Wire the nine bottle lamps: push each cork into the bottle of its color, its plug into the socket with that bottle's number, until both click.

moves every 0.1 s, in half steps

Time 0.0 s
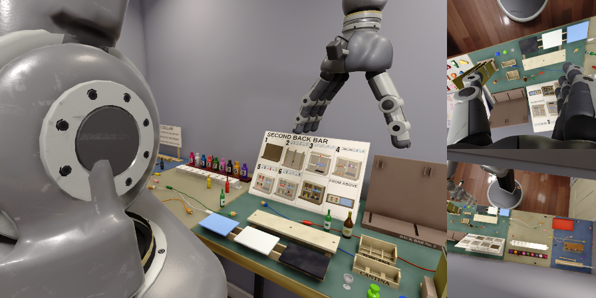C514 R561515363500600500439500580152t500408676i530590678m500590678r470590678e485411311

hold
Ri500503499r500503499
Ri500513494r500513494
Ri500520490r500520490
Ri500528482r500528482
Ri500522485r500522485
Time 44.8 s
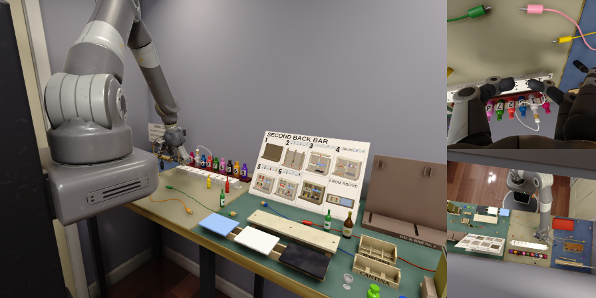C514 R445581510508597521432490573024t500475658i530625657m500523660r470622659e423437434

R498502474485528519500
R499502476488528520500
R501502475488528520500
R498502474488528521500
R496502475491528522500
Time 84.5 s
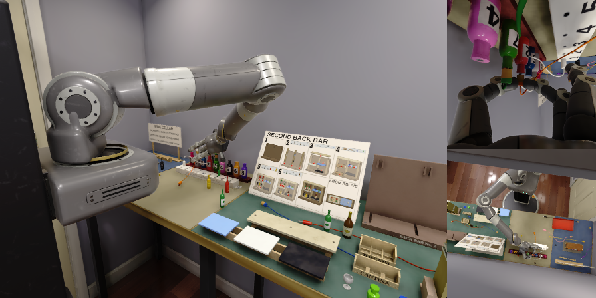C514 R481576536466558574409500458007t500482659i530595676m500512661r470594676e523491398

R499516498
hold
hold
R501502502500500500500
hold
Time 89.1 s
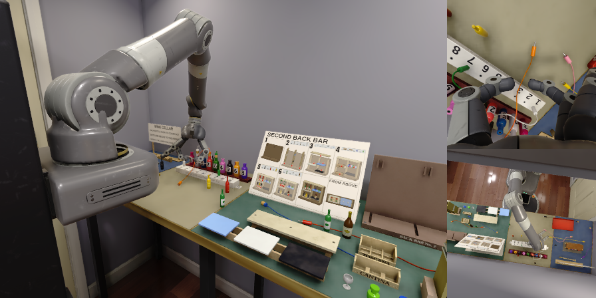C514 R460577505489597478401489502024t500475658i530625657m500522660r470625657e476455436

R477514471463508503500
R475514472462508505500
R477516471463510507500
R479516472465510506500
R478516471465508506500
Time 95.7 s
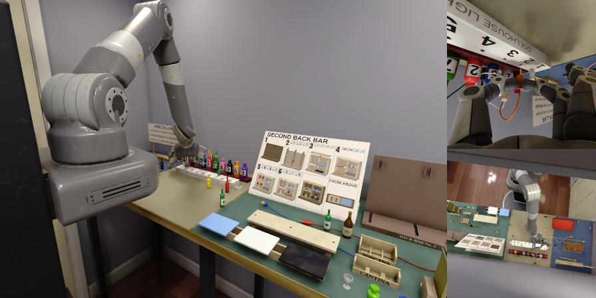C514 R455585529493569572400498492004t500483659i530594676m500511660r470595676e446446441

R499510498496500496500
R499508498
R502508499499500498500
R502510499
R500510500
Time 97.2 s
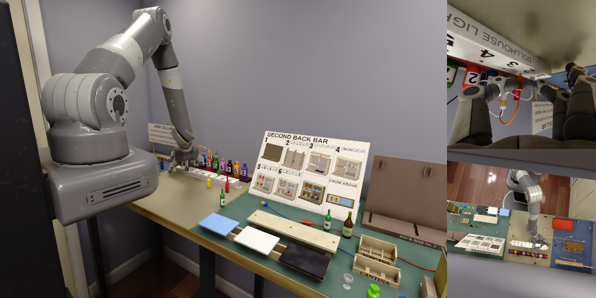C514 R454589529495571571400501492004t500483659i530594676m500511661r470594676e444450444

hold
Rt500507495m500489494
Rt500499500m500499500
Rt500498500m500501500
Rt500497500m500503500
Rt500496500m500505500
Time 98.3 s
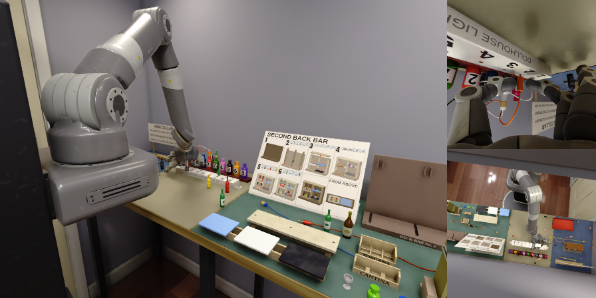C514 R454590529494571571400500492016t500479658i530613666m500518660r470613666e444450444

R500500500498500501500i500511492r500511491
R501498502496500500500i500506495r500507494
R500496504493500499500r500504497
R499496507488500499500i500501499
R500496509485500501500i500502498
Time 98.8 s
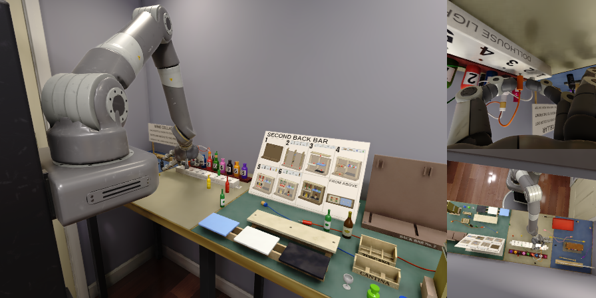C514 R454589530495575566400500492015t500479658i530623659m500518660r470625657e444449443

R501494511485500501500
R504492509488500499500
Ri500503497
hold
hold
Rt500504500i500502498m500496500
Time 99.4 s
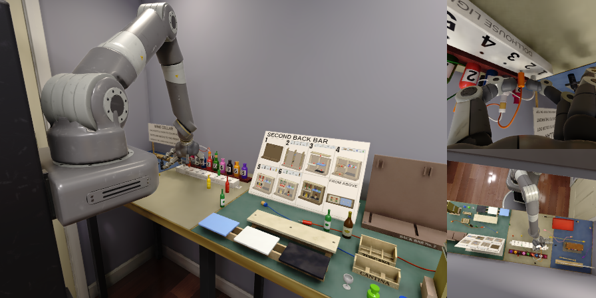C514 R455588531495580560400500492015t500479658i530622659m500518660r470625657e449447441

Rt500505500m500495500
hold
Rt500499500m500499500
Rt500504497i500501499m500491495r500498502
Rt500510494i500498502m500482489r500494505
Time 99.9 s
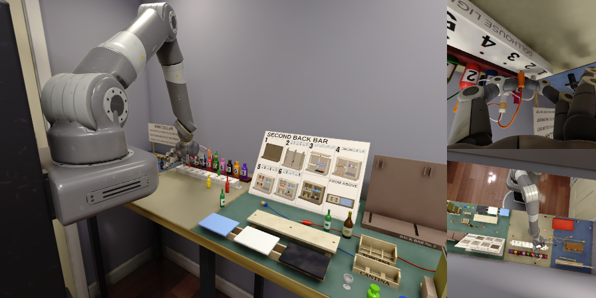C514 R455588531495580560400500492009t500482658i530621660m500515660r470624657e449447441

Rt500515491i500494505m500477484r500492506
Rt500514492i500492506m500479486r500492506
Rt500515492i500491506m500477486r500492506
R502502499t500514492i500493505r500492505
R503508501i500492505r500492505
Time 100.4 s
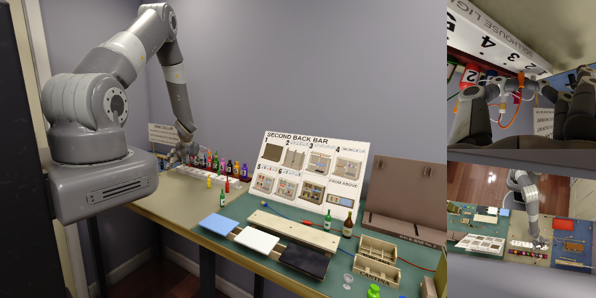C514 R455589531495580560400500492006t500484657i530611668m500513659r470613666e449448442

R503512501498500501500i500492505r500492505
R502516499r500492505
R502518499i500494503r500492505
R500520500i500495502r500492504
Ri500496502r500493504
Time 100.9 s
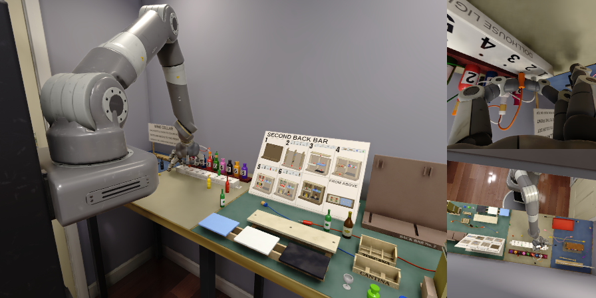C514 R455589532494580560400499491006t500484656i530601674m500514659r470601673e449449442

Ri500495502r500494503
R501518497
hold
R502520499i500498501
R502524499
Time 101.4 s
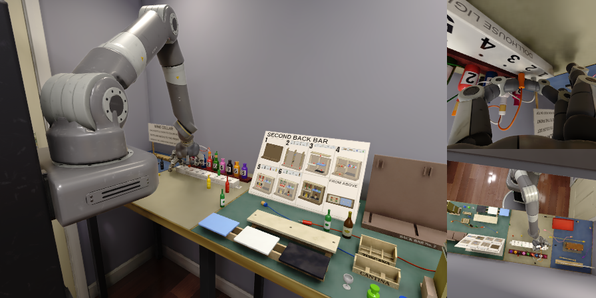C514 R455590532494580560400499491006t500484656i530596676m500514659r470595676e449449442

R501528497
hold
hold
R501516497t500507497m500487494
R501514497t500500501m500499500
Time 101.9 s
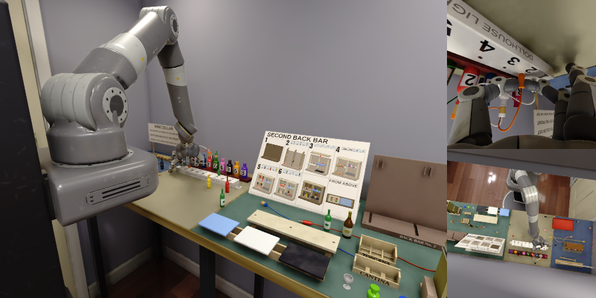C514 R455591532494580560400499491006t500484656i530595676m500514659r470595676e449449443

R501512497t500498500m500501500
Rt500497500m500502500
Rt500496500m500503500
hold
hold
R500500500i500510495m500502501r500510495
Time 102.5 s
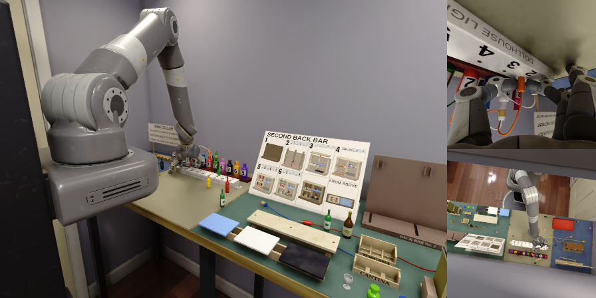C514 R455592531494580560400499492014t500480656i530595676m500517659r470595676e449450443

Rt500499501i500518490m500502501r500517491
Ri500520489r500517490
R500496500t500496502i500516489m500504501r500515490
R501476497i500513490r500512491
R499458494i500509492r500511491
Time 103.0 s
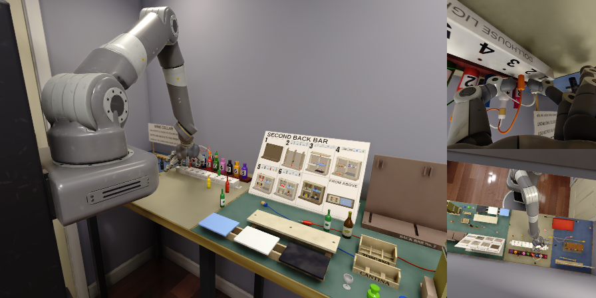C514 R455591531494580560400499491019t500478657i530616664m500520660r470615665e449449442

R495460489496496500500i500506495
R489470488489492501500t500499500i500503497r500505496
R492474488487494500500
R492474488487494500500i500501499
R489478488487490500500
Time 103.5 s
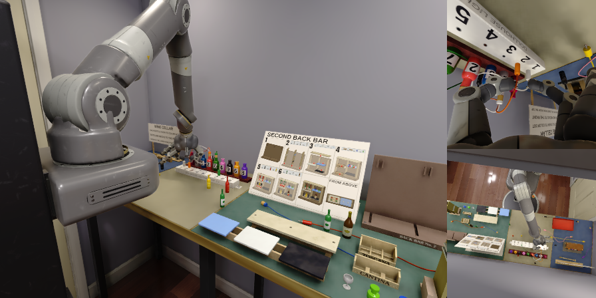C514 R452581528492585552401499487023t500476658i530624657m500522660r470625657e462443433

R488486486482488500500
R486494485479488499500
R478500482474484497500
R471504479470482497500
R472506476469480496500
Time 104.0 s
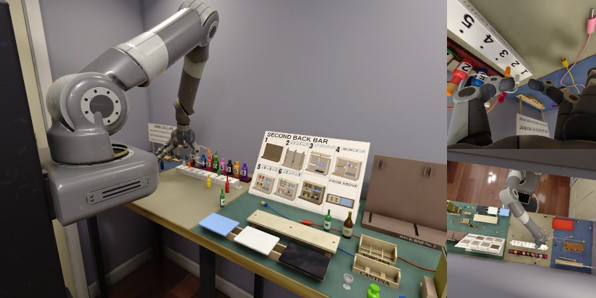C514 R447579523489594531404497474023t500476658i530625657m500522660r470625657e481451430

R471506474469480496500
R470504475468480494500
R470504477467480492500
R470506477468480489500
R472506476470480488500
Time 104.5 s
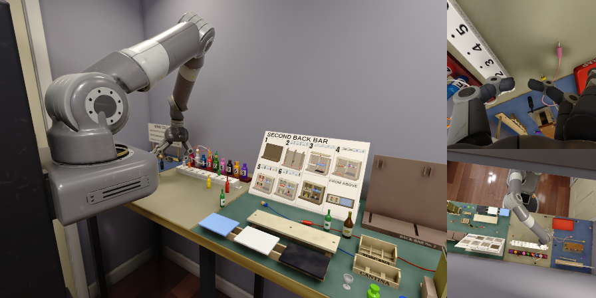C514 R440581515492600500410493457023t500476658i530625657m500522660r470625657e476457438

R471506474471480488500
R472506476470480486500
R472506476470478484500
R470506477471478483500
R472506476473480482500
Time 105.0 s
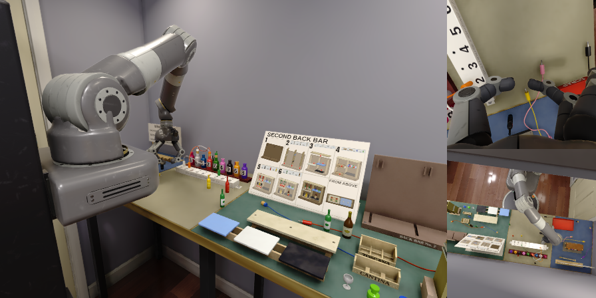C514 R433582508507596473420490441023t500476658i530625657m500522660r470625657e460464448

R474506475473480482500
R473504478475478481500
R473504478474478479500
R472506476476478479500
R472508476476478479500
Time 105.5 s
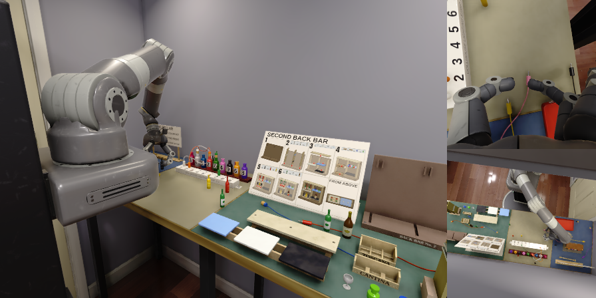C514 R426583501531584455431487429023t500476658i530625657m500522660r470625657e440472456

R475518477478478478500
R475534477480478479500
R482544482486484485500
R491546491492492493500
R501534497
